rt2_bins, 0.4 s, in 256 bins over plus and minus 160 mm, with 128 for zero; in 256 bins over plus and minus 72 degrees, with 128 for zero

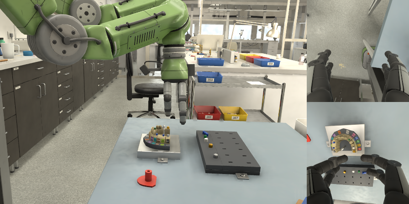R 436 -11 81, 4 -11 -99, 15 98 -10, 26, tips 18 -29 131, 18 14 131, -18 28 130, -18 -57 146. L 453 332 157, 0 0 -100, 0 -100 0, 126, tips 18 74 147, 18 -74 147, -18 -74 147, -18 74 147. Base. Camera 307 -755 298, 9 97 -24, 100 -9 2

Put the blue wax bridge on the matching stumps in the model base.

0 137 130 127 137 131 144 211 128 132 128 128 128 128 128 123 128 128 140 121 128 128 128 128 128 128 0 128 128 128 128 128 128 128 128 128 128 128 128 128 128 128
